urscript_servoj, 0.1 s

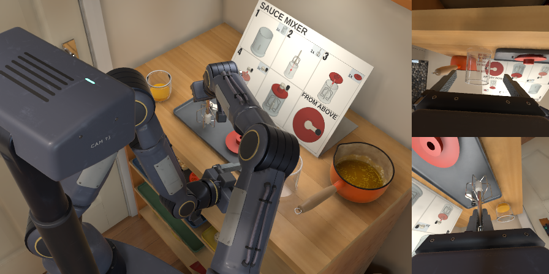R joints -24 62 18 58 -32 42 -2, 623 173 127, 37 42 -83, -75 66 0, 9. L joints -45 48 -9 131 17 -57 -13, 453 -66 85, 82 -43 -38, 46 89 0, 110. Torso joints 527. Base. Camera -186 -328 1065, 55 34 -76, 53 -85 0
servoj([-0.4198, 1.0819, 0.3144, 1.0200, -0.5588, 0.7362, -0.0408]) # right
rq_move(234) # right
servoj([-0.7798, 0.8461, -0.1586, 2.2860, 0.2916, -0.9972, -0.2301]) # left
rq_move(1) # left
set_torso([0.527])
set_base([0.000, 0.000, 0.0000])

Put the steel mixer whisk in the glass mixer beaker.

servoj([-0.4265, 1.0661, 0.3221, 0.9979, -0.5491, 0.7735, -0.0489]) # right
rq_move(240) # right
set_base([0.000, 0.000, -0.0006])
